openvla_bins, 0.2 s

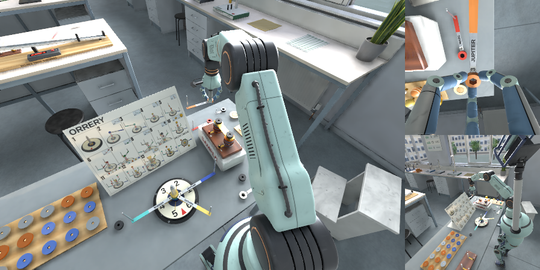R 41 -181 867, 1 62 79, 9 -78 61, 24, tips 0 -19 146, 18 10 146, -17 10 146. Base. Camera 1541, 0 -63 -78

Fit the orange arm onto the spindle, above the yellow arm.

143 139 90 128 146 150 16 128 128 128 128 128 128 128 128 128 128 128 128
